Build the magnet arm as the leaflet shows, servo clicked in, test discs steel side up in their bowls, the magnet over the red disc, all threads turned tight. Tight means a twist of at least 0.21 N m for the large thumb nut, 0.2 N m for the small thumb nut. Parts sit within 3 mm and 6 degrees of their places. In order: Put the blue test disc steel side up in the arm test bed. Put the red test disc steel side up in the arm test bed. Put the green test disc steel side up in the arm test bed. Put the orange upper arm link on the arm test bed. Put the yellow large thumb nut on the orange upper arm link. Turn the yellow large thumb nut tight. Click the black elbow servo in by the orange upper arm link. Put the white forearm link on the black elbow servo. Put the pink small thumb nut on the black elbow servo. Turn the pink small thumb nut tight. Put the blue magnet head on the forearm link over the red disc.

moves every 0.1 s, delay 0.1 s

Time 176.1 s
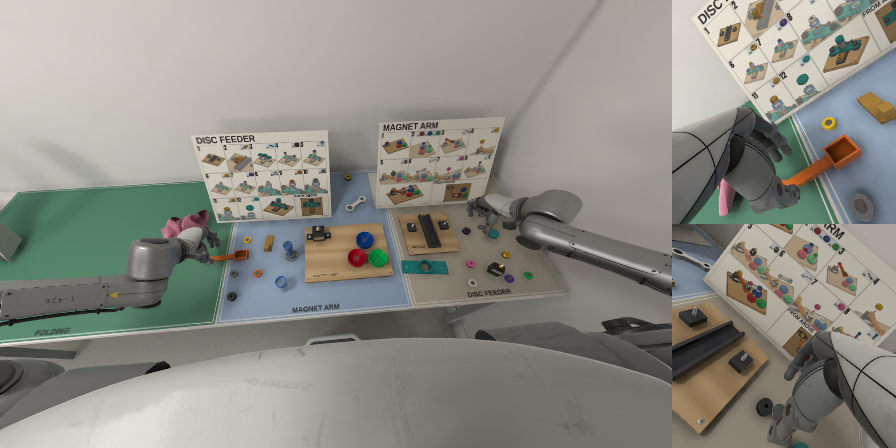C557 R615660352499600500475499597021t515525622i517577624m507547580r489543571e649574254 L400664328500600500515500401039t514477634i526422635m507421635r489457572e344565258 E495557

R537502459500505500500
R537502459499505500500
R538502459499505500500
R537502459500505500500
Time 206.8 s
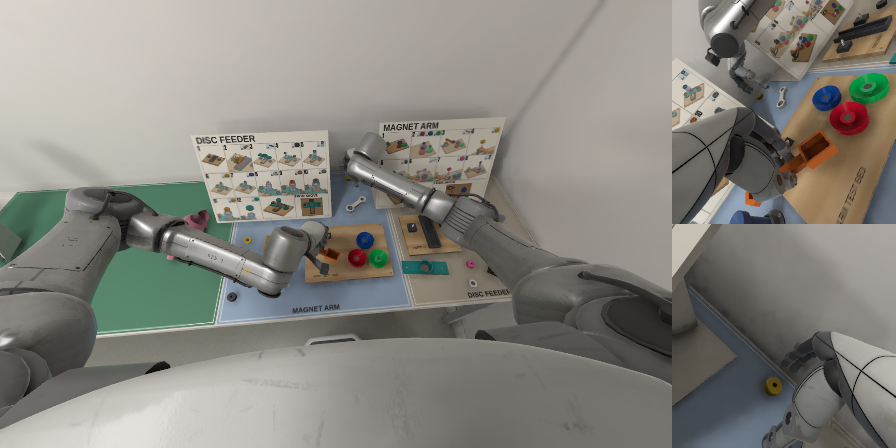C557 R512664413500600500475500597089t510498634i525603636m507604635r489544571e574610319 L483657328495600502459500409009t517462634i525436635m506437635r489454560e388589309 E495557

L507483506499518498500t502473489
L508488512499518498500t502473489
L508493517498518498500t502473489
L508498518498518498500t502473489e501474509
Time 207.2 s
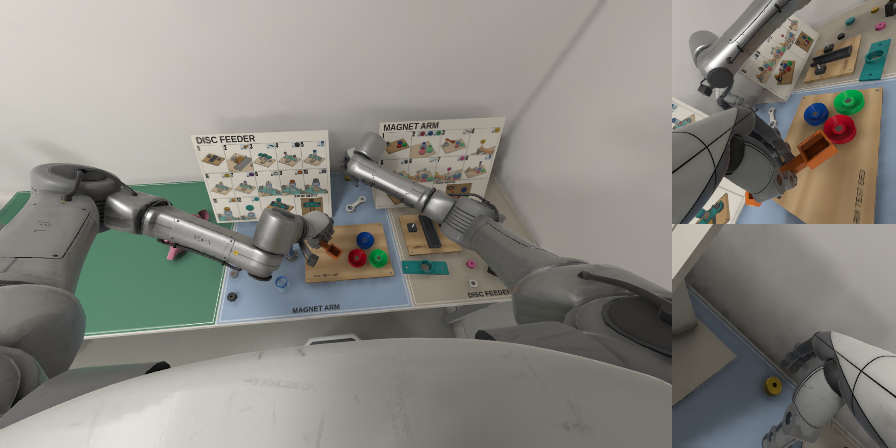C557 R513664413500600500475500597089t510498634i525603636m507604635r489544571e574610319 L486650330497600502437500423009t517462634i525436635m506437635r489453560e385578312 E495557

L507502516499516498500t502473489e503479508
L505504512499513498500t502473489
L502503506499508499500t501473489
L500501501t501473489
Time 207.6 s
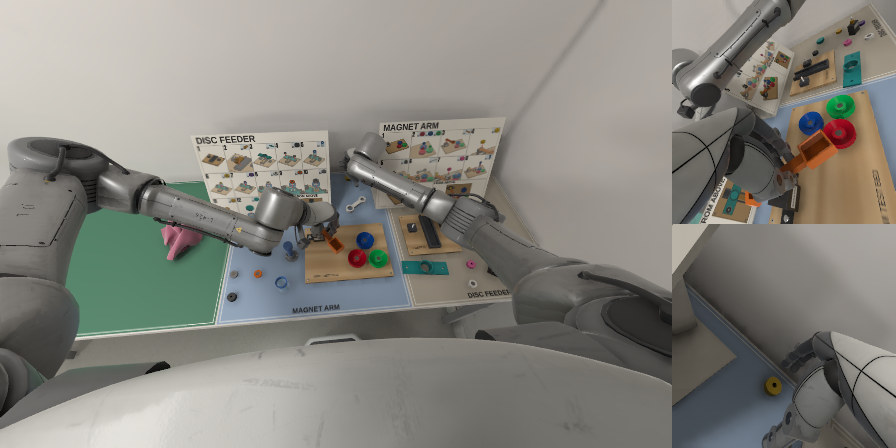C558 R512664413500600500475500597089t510498634i525603636m507604635r489544571e574610319 L490651337499600500420500440009t517462634i525436635m506437635r489453560e386569316 E495557

Lt501473489
Lt501473489
L500500499t501473489
L502504496502500498500t501473489
L504508493503501497500t501473489
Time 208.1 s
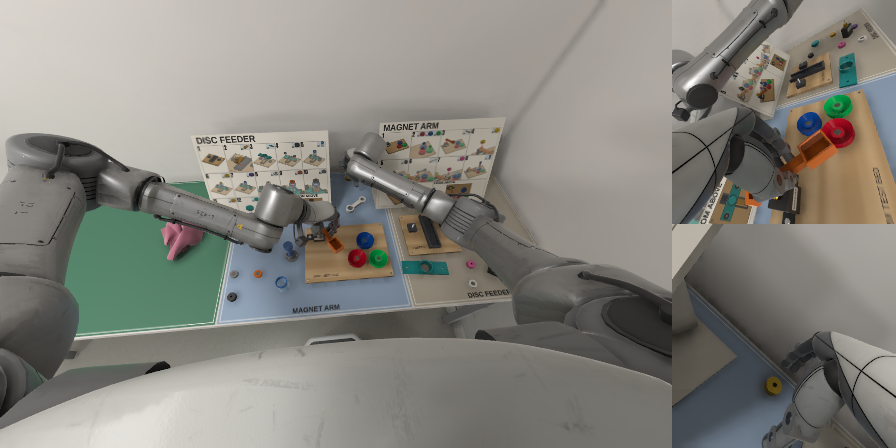C557 R512664413500600500475500597089t510498634i525603636m507604635r489544571e574610319 L490651338500600500418500442009t517462634i525436635m506437635r489453560e387569316 E495557

L503511493504501497500t501474489
L502512494504501497500t501474489
L501510496t501474489
L501508498t501473489
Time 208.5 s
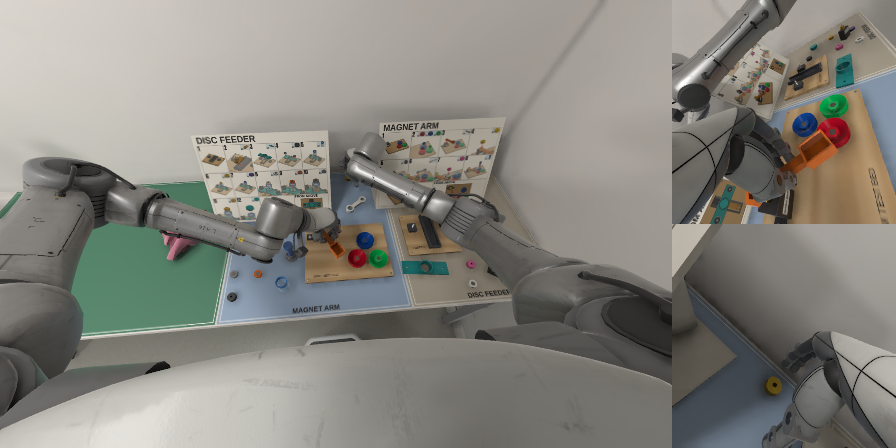C557 R512664413500600500475500597089t510498634i525603636m507604635r489544571e574610319 L491656336504600505418506443009t517462634i525436635m506437635r489453560e385578312 E495557

L501507499t501473489
L500505499t500474489
Lt500474489
L500500499t500474489
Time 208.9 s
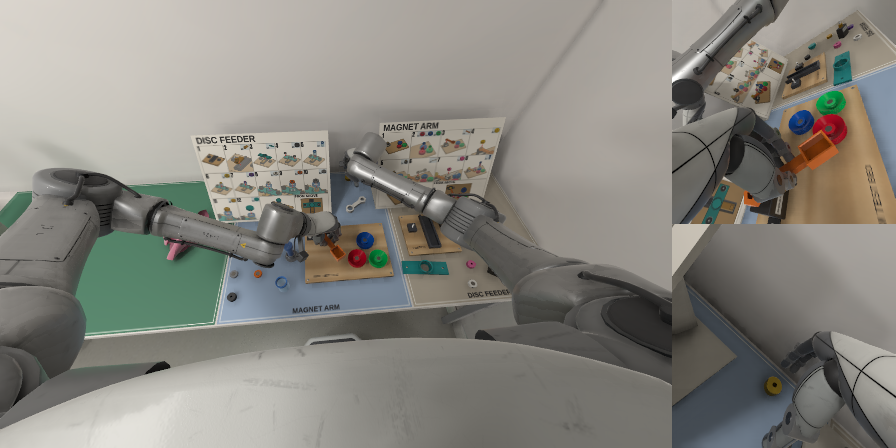C557 R512664413500600500475500597089t510498634i525603636m507604635r489544571e574610319 L491659335505600505418507444009t517462634i525436635m506437635r489453560e385581311 E495557

Lt500474489
Lt500474489
Lt500474489
L500502499500499500500t500474489
